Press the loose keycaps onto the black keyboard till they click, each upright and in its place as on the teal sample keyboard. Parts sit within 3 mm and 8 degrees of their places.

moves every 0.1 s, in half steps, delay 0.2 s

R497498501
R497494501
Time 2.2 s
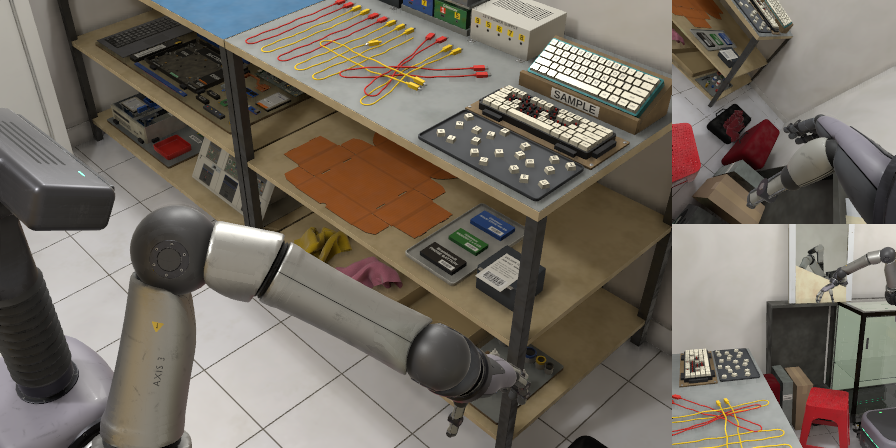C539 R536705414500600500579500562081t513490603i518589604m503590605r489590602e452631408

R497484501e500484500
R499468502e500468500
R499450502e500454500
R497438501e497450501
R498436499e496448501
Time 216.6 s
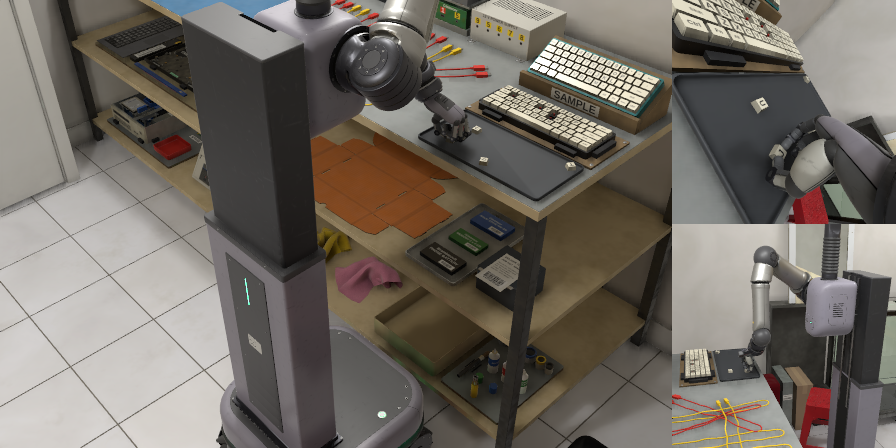C539 R552742625500600500583500444005t515526590i515551591m506537559r492534553e537629614

R524450504500504500500t500507497i501493497r500500498
R556444510500510500500m500500497r500500498
R594460517500516500500
R622480521500520500500t501507497m500500498r500501498e561512467
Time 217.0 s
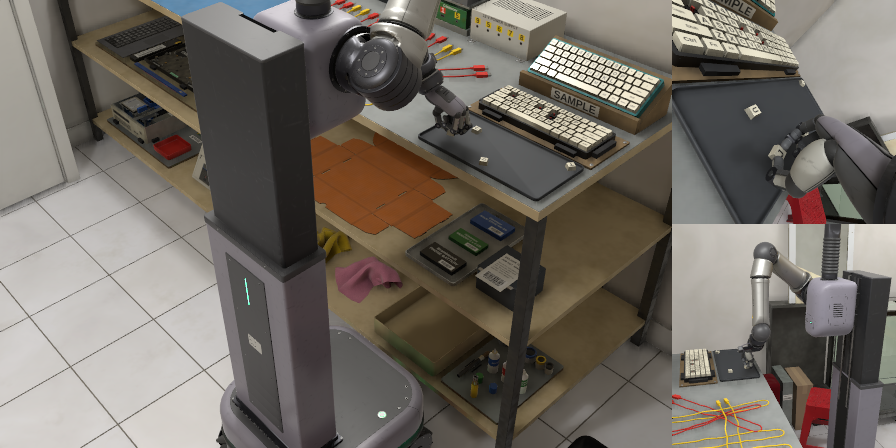C539 R553737625500600500583500444005t514526590i515551592m506537556r492534551e539625610

R638496524500522500500e568534476
R644500524500524500500e569544480
R644500524500524500500m500501499r500501499e562552486
R641498523501522498500e557558491
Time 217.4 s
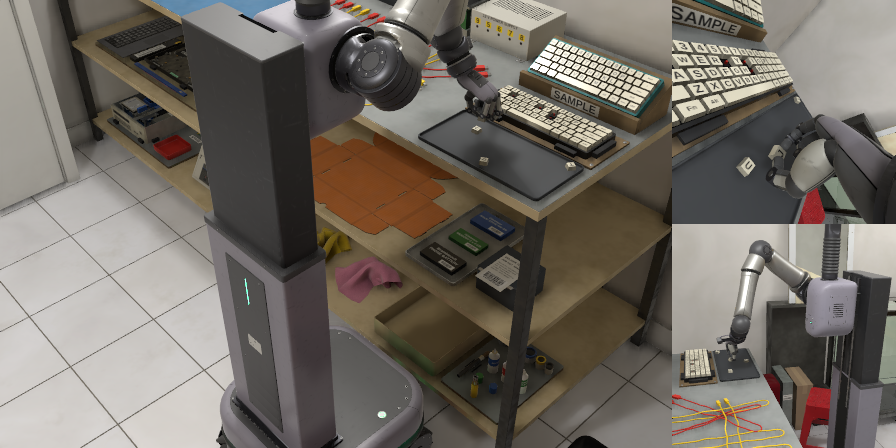C539 R572732629500600500576500435005t514526590i515551592m506537554r492535548e549625603

R624498521501520498500e546560495
R605500517501516498500e536558500
R570504513501512498500e523546502
R542506509
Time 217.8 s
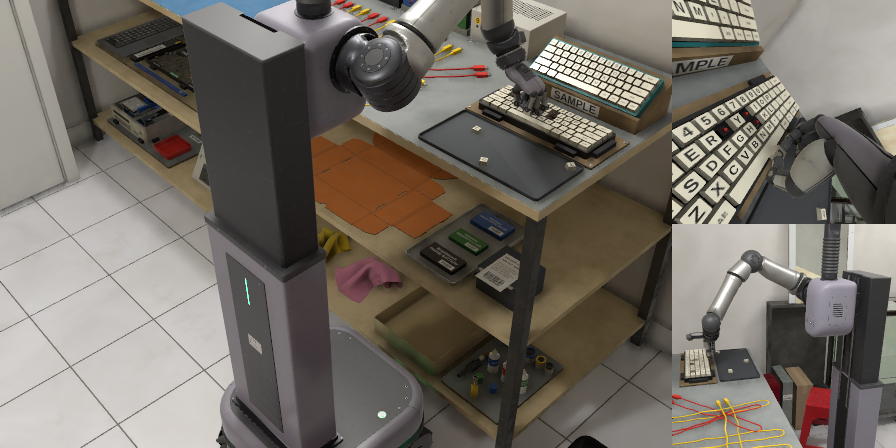C539 R597732633499600500566500425005t514526590i515551592m506538553r492535548e560635601

R518506504
hold
hold
hold
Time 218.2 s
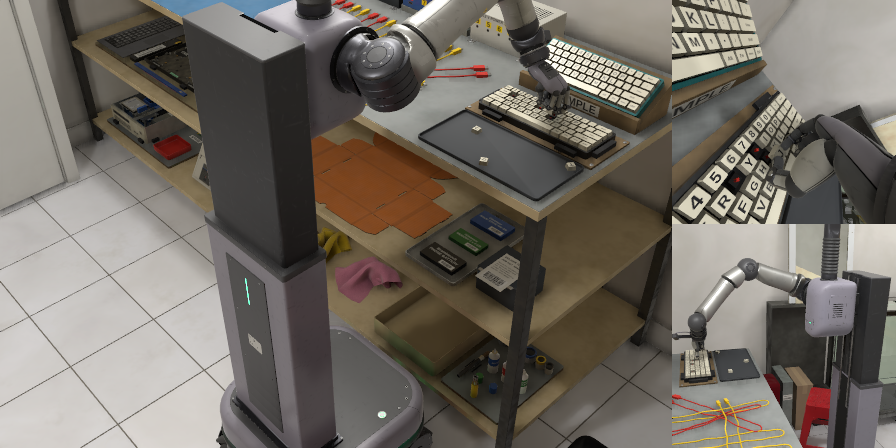C539 R607733635499600500562500421005t514526590i515551592m506538553r492535547e563642602

hold
R497498501
R497500501500502500500
R495506502500504500500
R495512502500506500500
R495516502
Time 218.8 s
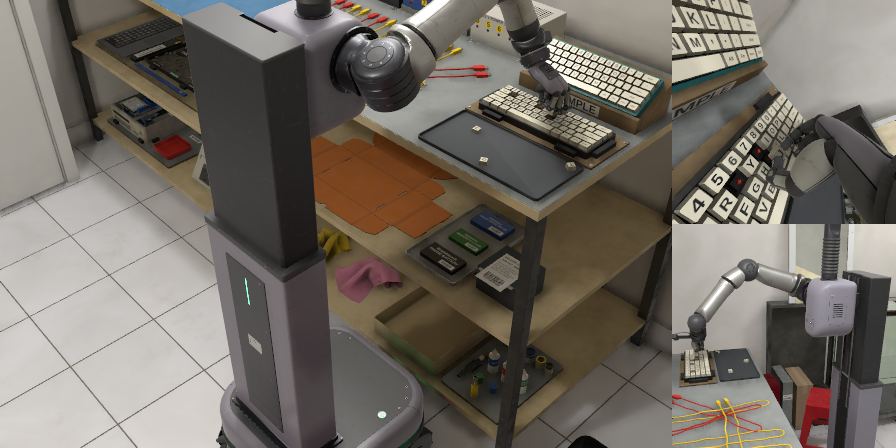C539 R608733635500600500561500421005t514526590i515551592m506538553r492535547e563642602

R496514501
R497510501
Rt500505498i501495498r500501499
Rt500502499i500498499r500501500
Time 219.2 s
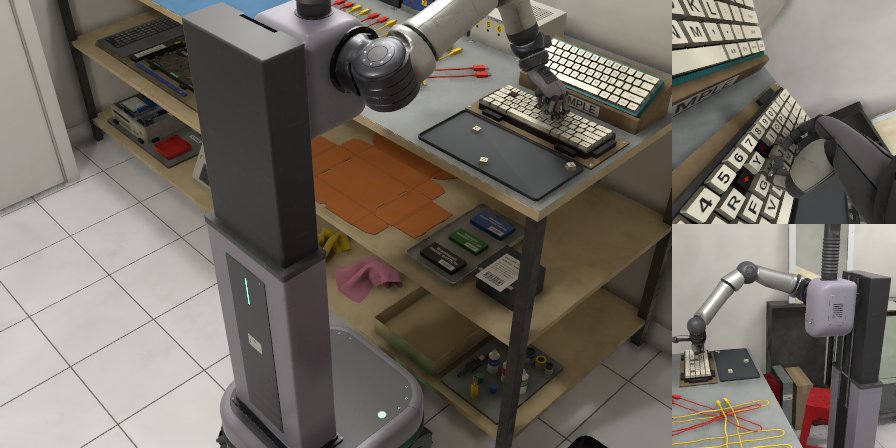C539 R607736635500600500560500420005t514526590i515551592m506538553r492535547e563645603

R498500499t500499500i500501500r500499500
Rt500497500i500502500r500499501
Ri500503500
hold
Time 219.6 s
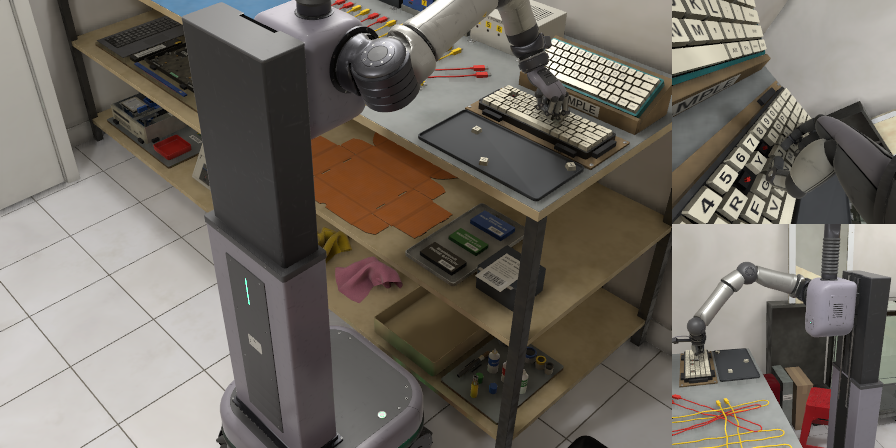C539 R607736635500600500560500420006t514526590i515551592m506538553r492536547e563645604

hold
Ri499502500
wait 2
R496492499
R496486499t500504500i500497501m500499510r500499508
R496486499t500505500i500495500
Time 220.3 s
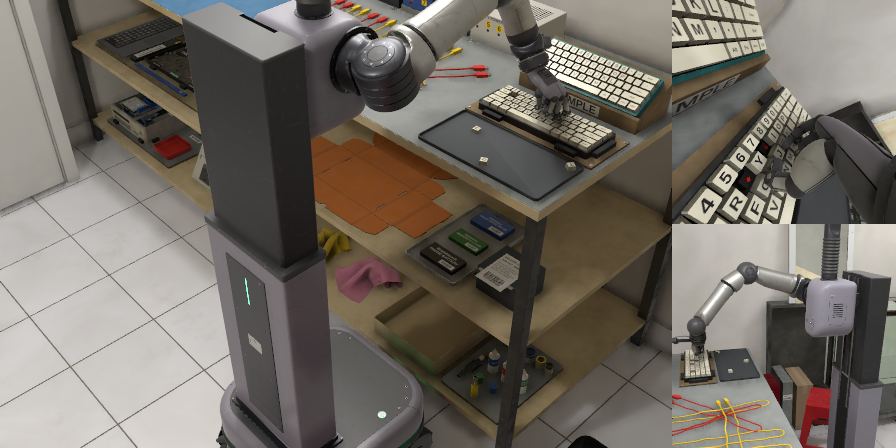C539 R607737635500600500560500420010t514523590i515554591m506538553r492535548e563645604

R498490499r500499506
Ri500495500
Rt500502500i500497500
hold
